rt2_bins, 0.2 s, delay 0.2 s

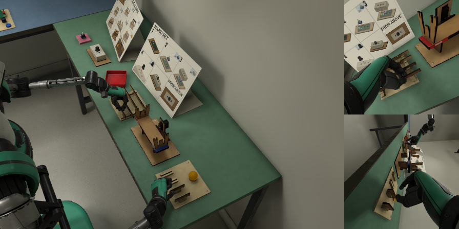R 535 -297 64, 74 10 -66, 1 99 16, 7, tips 15 31 124, 15 63 125, 7 43 74, -10 40 66, -21 39 60. L 543 207 50, 0 -17 -99, -100 1 0, 0, tips 15 -40 124, 24 -53 126, 7 -54 125, -9 -40 59, -21 -39 54. Base. Camera 183 -857 1266, 35 56 -75, 87 -49 4

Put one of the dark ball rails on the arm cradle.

0 128 128 128 128 128 128 235 128 128 128 128 128 128 128 128 128 128 128 128 128 128 128 128 125 162 128 128 128 255 129 127 128 128 128 128 128 128 128 127 127 128 128 128 128 128 128 128
